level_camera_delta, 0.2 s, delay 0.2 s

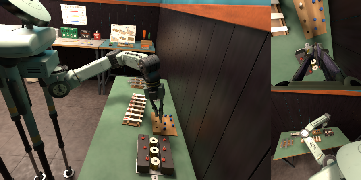R 138 456 602, 27 96 -9, 92 -29 -27, 9. Base. Camera 607, 3 49 87, 100 -6 0

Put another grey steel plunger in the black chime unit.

R485504411501481522499 B500500500
